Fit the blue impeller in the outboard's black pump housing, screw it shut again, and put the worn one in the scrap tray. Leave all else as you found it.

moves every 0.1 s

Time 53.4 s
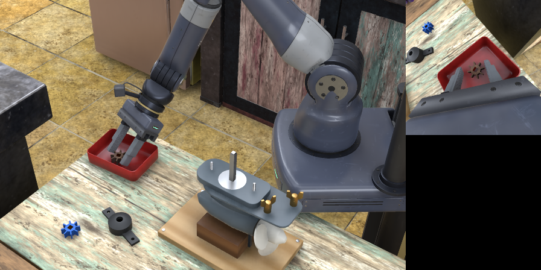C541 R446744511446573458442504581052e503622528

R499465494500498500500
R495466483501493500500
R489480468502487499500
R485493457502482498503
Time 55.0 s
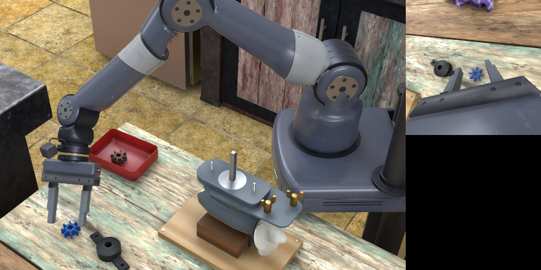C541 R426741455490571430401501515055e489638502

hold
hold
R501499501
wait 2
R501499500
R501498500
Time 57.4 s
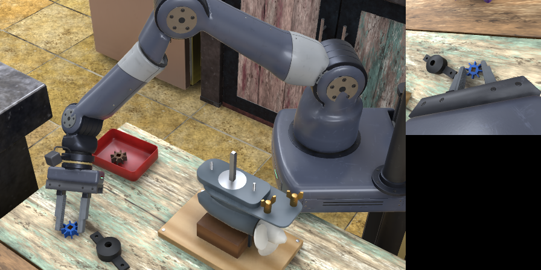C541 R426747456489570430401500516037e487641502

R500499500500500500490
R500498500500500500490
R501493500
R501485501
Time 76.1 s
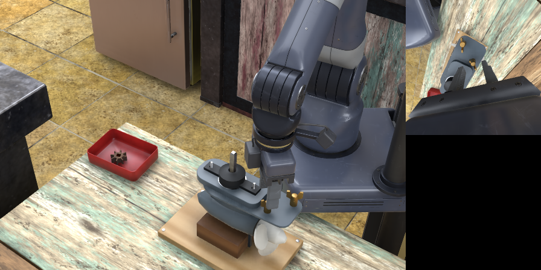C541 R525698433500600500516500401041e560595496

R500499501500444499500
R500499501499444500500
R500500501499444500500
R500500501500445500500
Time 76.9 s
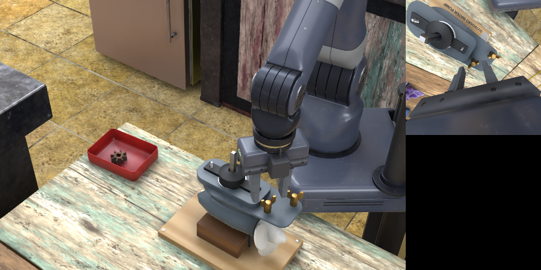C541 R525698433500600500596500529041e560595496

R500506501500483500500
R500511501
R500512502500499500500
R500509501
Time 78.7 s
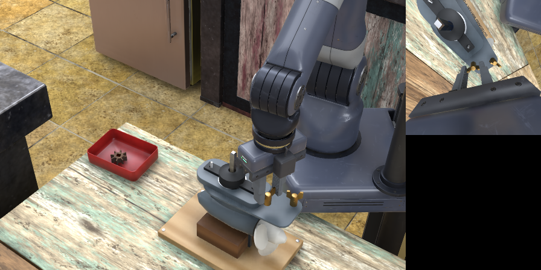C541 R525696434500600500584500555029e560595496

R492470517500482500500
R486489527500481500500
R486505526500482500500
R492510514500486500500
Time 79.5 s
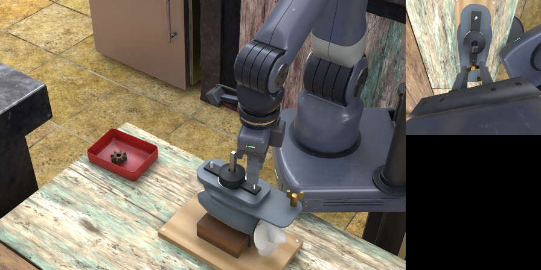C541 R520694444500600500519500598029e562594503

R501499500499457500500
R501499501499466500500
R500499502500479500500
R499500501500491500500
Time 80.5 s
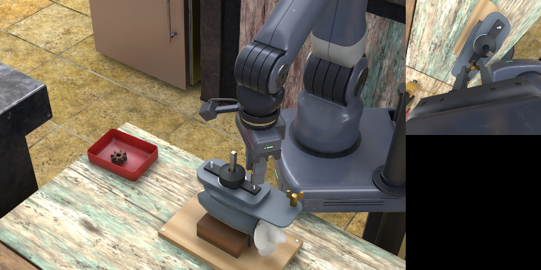C541 R520695443500600500475500597029e562594503

R500505501
R500506501
R500505501
R500504501
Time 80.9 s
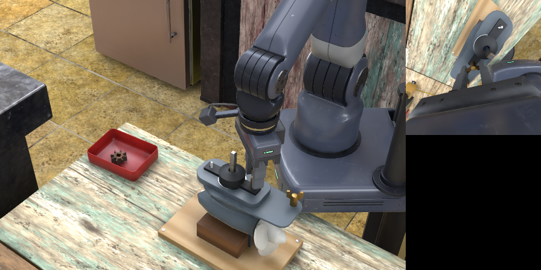C541 R520697443500600500475500597029e561594502

R500502501500504500500
R500501501500523500500
R499500500501544501500
R500500500501554501500
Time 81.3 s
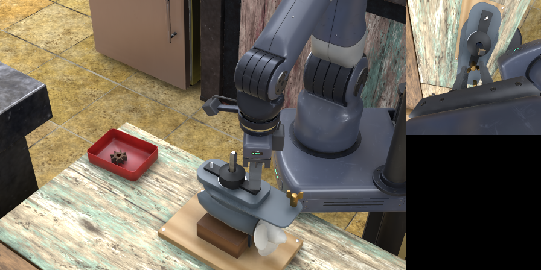C541 R520698443500600500519500598029e561594501

R500500500500554501500
R500500501501549500500
R500500501501541500500
R500500501501525500500
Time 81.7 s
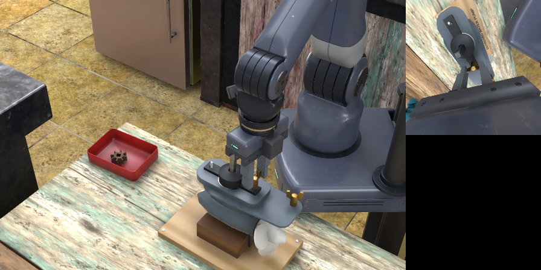C541 R520698443500600500576501565029e561594502

hold
hold
hold
R500500501501500500510
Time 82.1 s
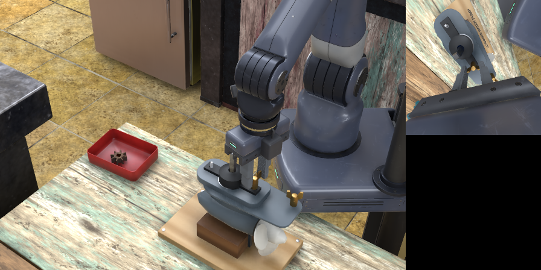C541 R520698443500600500578501563029e561594502

R500500501501500500508
hold
hold
R502499498
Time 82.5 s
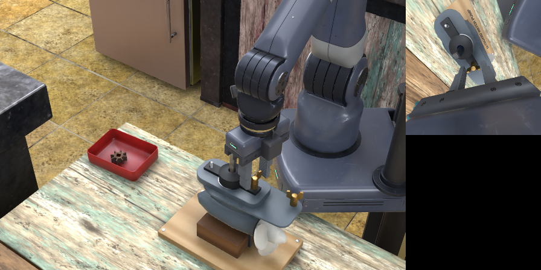C541 R520698443500600500578500563037e561594501

R507498494
R510496494
R510495498499500500500
R504496504499501500500
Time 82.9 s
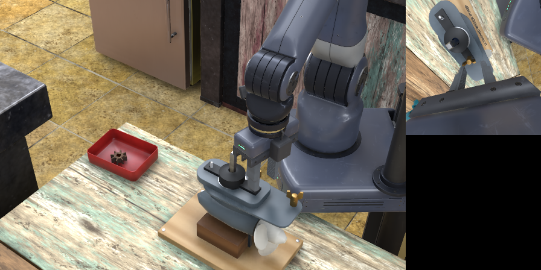C541 R523696441500600500578500563037e562594502

R495498510500504500500
R489500514500506500500
R490500517500506500500
R497500518500506500500
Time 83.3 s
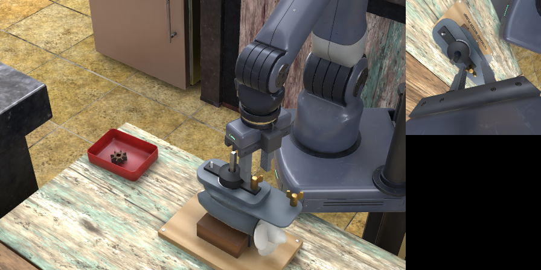C541 R520696447500600500582500557037e563594504

R504500517500506500500
R510500513500506500500
R515499506500506500500
R517499499501506500500
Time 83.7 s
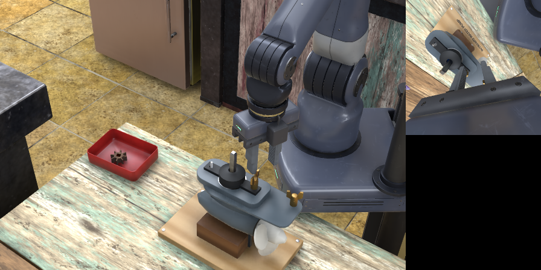C541 R525696451500600500587501549037e567593509

R517500492500506500500
R513500486500505500500
R508500482500505499500
R501500480500506499500
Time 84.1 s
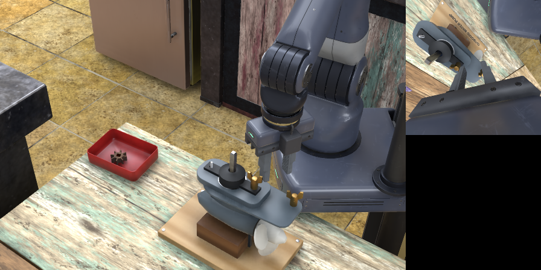C541 R530696444500600500591500541037e566593507

R494500483500506500500
R488500489500506500500
R485500496499506500500
R485500503499506500500
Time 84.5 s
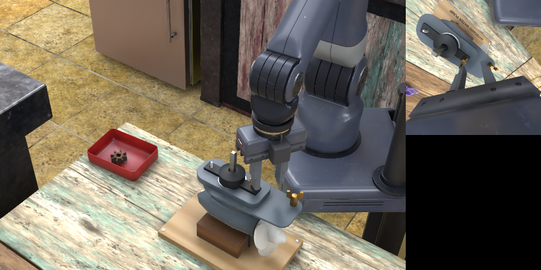C541 R525696440500600500594500533037e562594502

R487499511500506500500
R490499516500506500500
R496500519500506500500
R503500518500506501500
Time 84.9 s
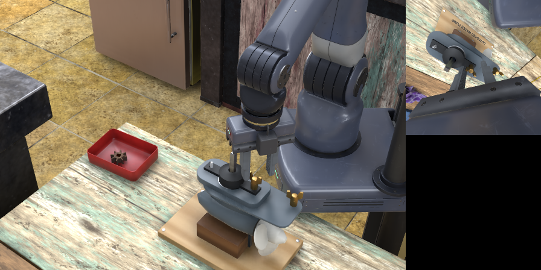C541 R521696446500600500597500525037e563594504

R509499514500506501500
R514500508500506500500
R516500501500506500500
R515500493501506500500
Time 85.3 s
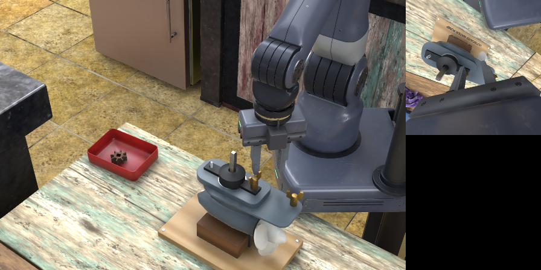C541 R526696449499600500599501516037e566593509

R513500487501505500500
R507500482500506499500
R500500480499506499500
R494500482499506500500
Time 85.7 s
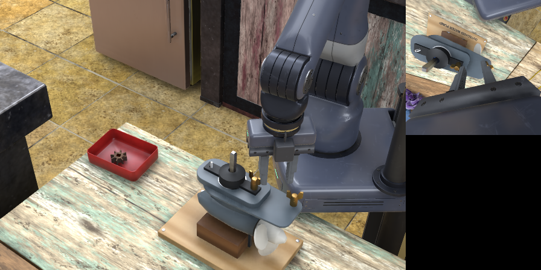C541 R530697442500600500600500507037e564593504

R489500487500506500500
R485499493500504500500
R483500501
R485501507
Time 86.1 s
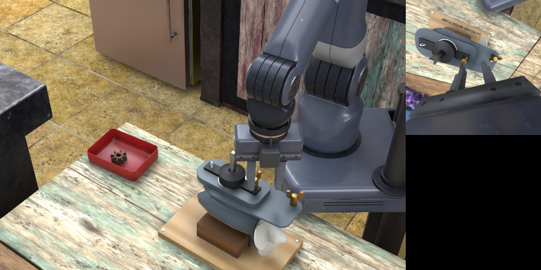C541 R523697439500600500600500501037e561594500

R488502509
R492503510
R496503511
R498502509
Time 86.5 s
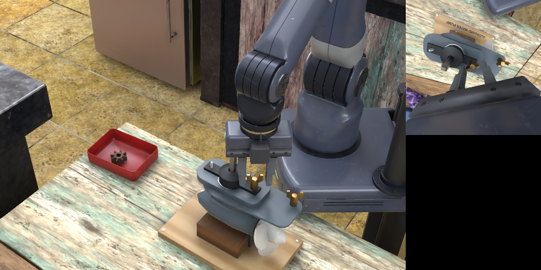C541 R520698443500600500600500501037e561594500

R499501505
hold
hold
R501500501500500500464
hold
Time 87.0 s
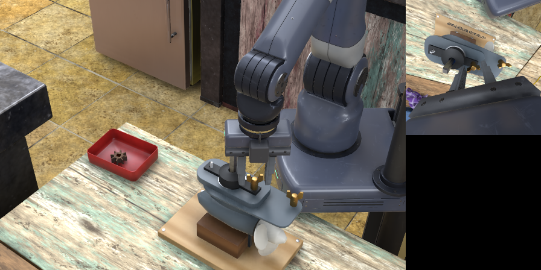C541 R520698443500600500600500501034e561594501

hold
R500499501
R500499501500504500500
R500499501500522500500
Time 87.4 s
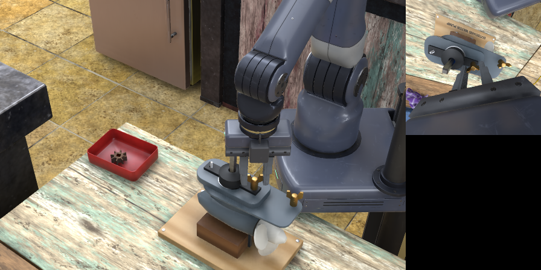C541 R520698443500600500600500500029e561594501

R500499501500540500500
R500499501500549500500
R500499501501550500500
R500499501501551500500
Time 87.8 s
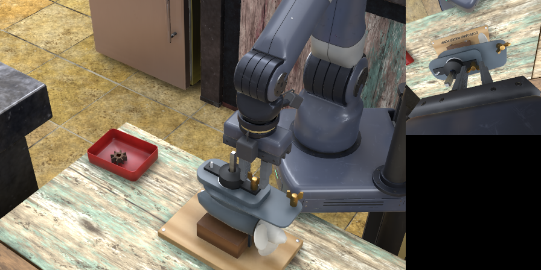C541 R520698443500600500583500444029e561594501

R500499501501550500500
R500499501501551501500
R501499501501551501500
R501499501501551500500
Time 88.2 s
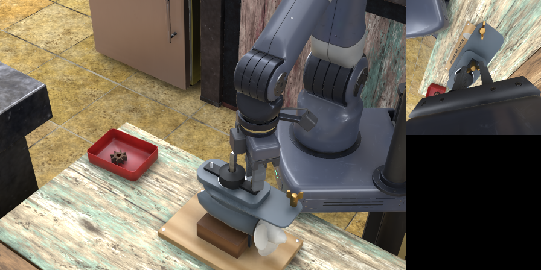C541 R520698443500600499522500403029e561594501

R501499501501551500500
R501499501501550500500
R501499500501549500500
R501499500501540500500
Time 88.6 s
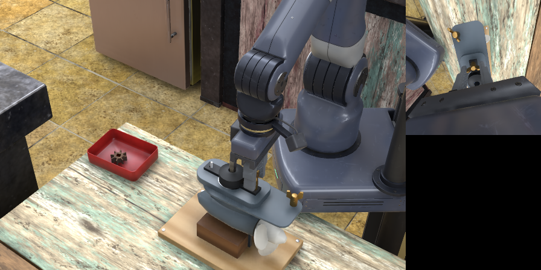C541 R520698444500600499442499418029e561594501

R501499500501529500500
R500499500501516499500
hold
hold
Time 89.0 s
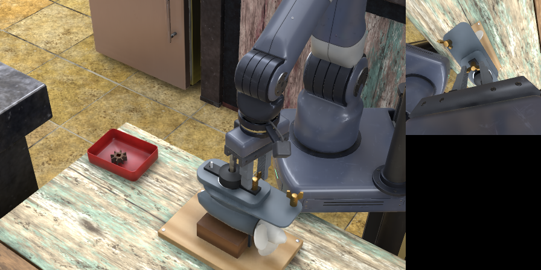C541 R520698444500600499422499437029e561594501

R500499500501514500500
R501499500501527500500
R500499500500527499500
R500499500500520499500
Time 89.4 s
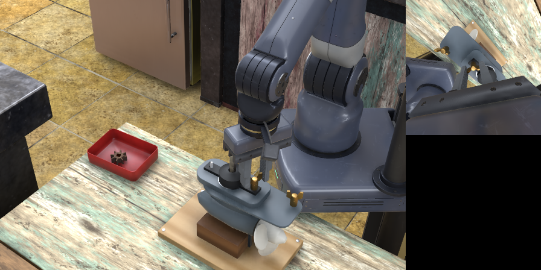C541 R520698444500600500408500461029e561594501

R500499500500512500500
hold
hold
R500499501500501500513
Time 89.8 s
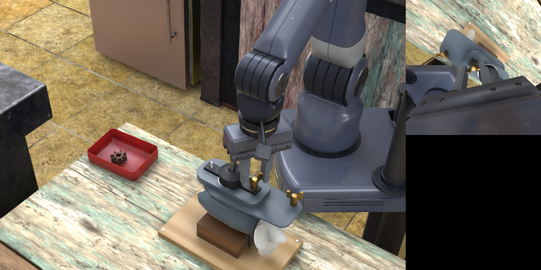C541 R520698443500600500405500470029e561594501

hold
hold
R500500501
R500499501
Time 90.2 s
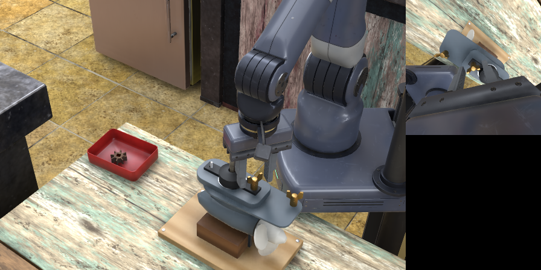C541 R520698443500600500404500470042e561594501

R500494501500496500500
R502488501500490500500
R509482498500485500500
R519480495500482500500
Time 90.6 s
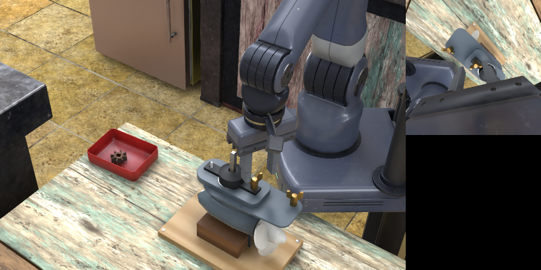C541 R522692442499600500411499455042e563594504

R531487492500481500500
R538498490500481499500
R533512492500481499500
R522523495500481499500
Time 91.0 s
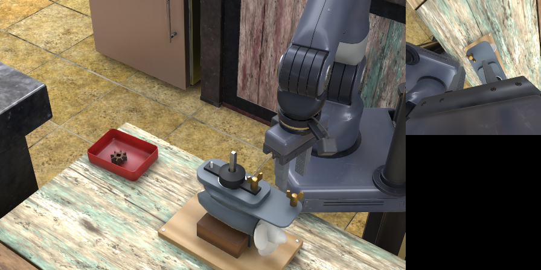C541 R536694438500600500427500431042e565593506

R511526498500481499500
R503523500499482500500
R500515501499485500500
R500508501500484499500
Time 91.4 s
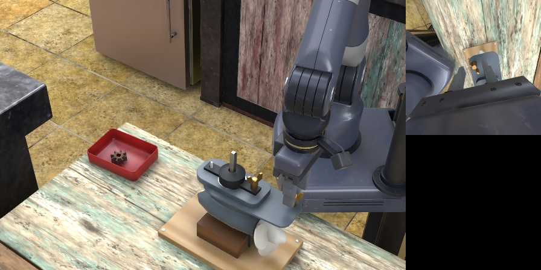C541 R538703438500600500447500415042e564594501

R500503501500470499500
R499500501499454500500
R500499501499446500500
R500499501499444500500
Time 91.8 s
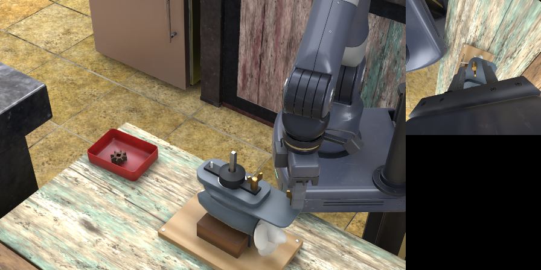C541 R538703438500600500512500401042e563594500

R500500501499444499500
R500500501500444499500
R500499501500444500500
R500499501499445500500
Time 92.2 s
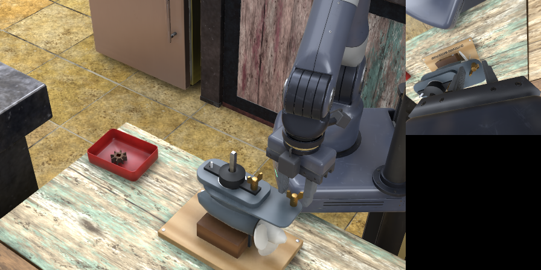C541 R538703438500600500582500443042e563594500

R500500501499452500500
R499500501500461500500
R500499501500477500500
R500499500
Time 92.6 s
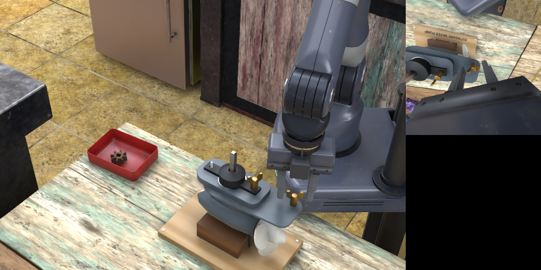C541 R538703438500600500599500486042e563594501

R500500501500499500500
hold
hold
R499499499
R499499498
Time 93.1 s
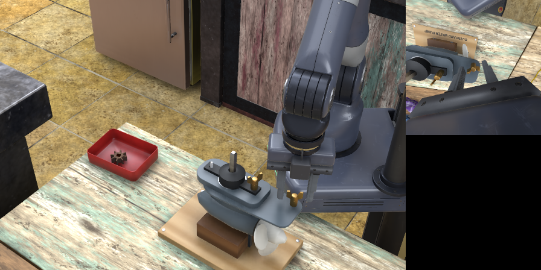C541 R538703438500600500599500486042e563594500

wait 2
R500500501
hold
R500500501500499500460
hold
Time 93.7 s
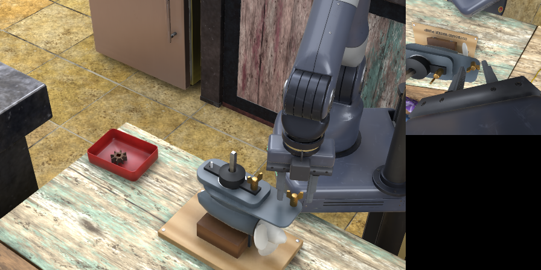C541 R538703437500600500599500487036e563594500

hold
hold
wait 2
R500498501
R500492501500496499500
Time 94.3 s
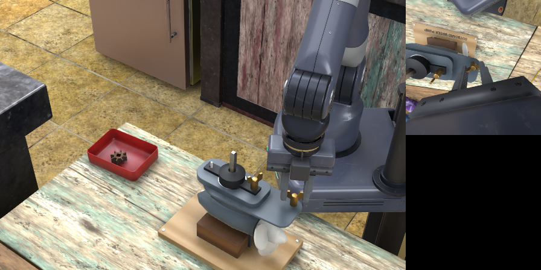C541 R538703437500600500599500487029e563594500

R500484501500490499500
R499470501499485500500
R498458502499482500500
R490454506500481500500
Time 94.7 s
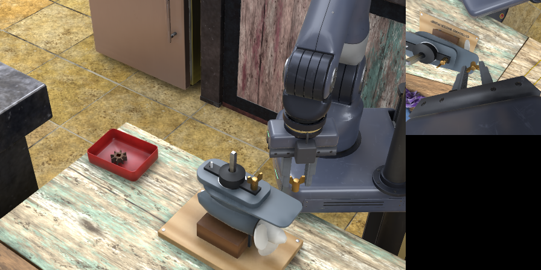C541 R538691437500600499600500508029e566593507

R480458511500481500500
R468471517500481500500
R459486523500481500500
R454495525500481500500
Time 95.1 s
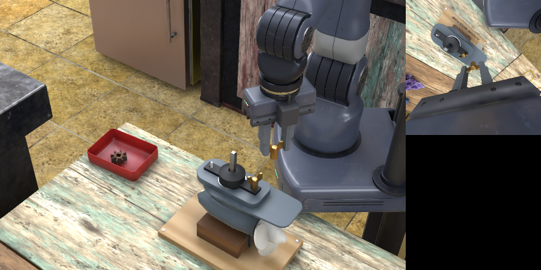C541 R525678444501600500594500535029e568593512

R453499526500481501500
R453502526500481501500
R456505524500481501500
R467516518500480501500
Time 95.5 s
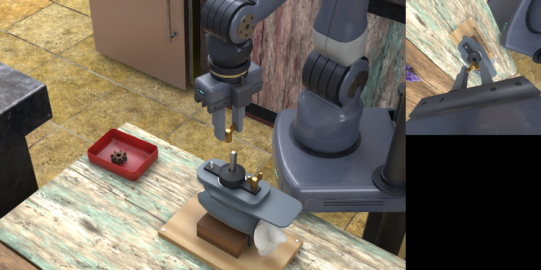C541 R508678454501600500582500557029e565593508

R481527511500480501500
R492531505500481500500
R498529502500482500500
R500522501500484500500
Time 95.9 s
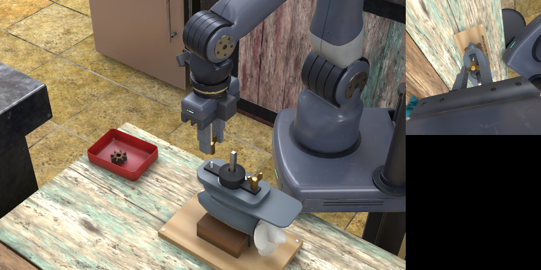C541 R500689458501600500562499579029e559594504

R501513501499487501500
R501506501499487500500
R500501501500486500500
R500500501500491500500
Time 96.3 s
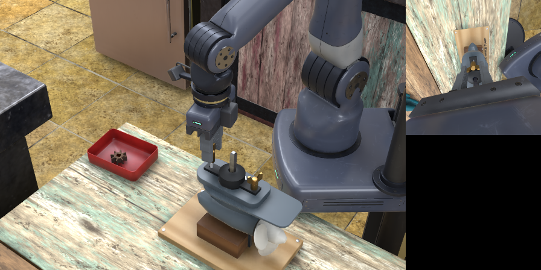C541 R500694458500600500541500591029e558594503

R501500501500497500500
hold
R500499500
hold
